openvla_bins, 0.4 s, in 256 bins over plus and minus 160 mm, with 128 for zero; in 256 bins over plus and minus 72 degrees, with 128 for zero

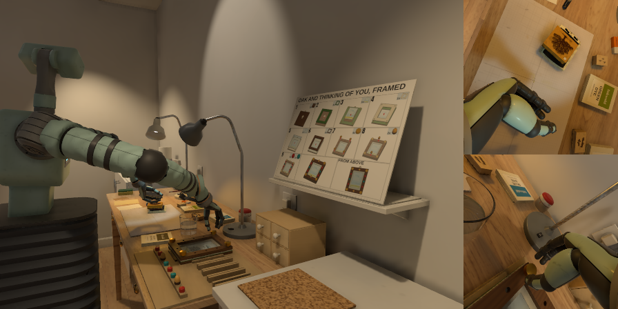R -73 283 1135, 1 100 7, 71 -5 70, 29, tips 13 18 104, 18 61 106, 4 60 105. L -355 212 1410, 88 39 27, 46 -83 -31, 13, tips 10 -16 105, 17 -43 105, 3 -42 105. Base. Camera 445, -1 -100 -9

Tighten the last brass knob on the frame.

128 128 128 127 67 123 94 128 128 128 128 128 128 128 128 128 128 128 128 128 128 128 42 128 128 128 128 128 128 128 128 128 128 128 128
